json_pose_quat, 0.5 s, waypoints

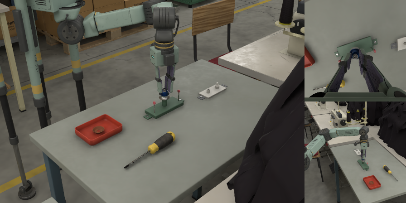R 731 -168 91, 0 0 -100, 64 76 0, 21. Base. Camera 1233 -1251 725, -39 77 -50, 90 44 -2
{"arm": {"position": [0.731, -0.168, 0.091], "rotation": [0.001, -0.343, -0.939, 0.001], "gripper": 0.021}, "base": [0.000, 0.000, 0.000]}

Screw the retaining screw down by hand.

{"arm": {"position": [0.731, -0.168, 0.092], "rotation": [0.000, -0.136, -0.991, 0.001]}}
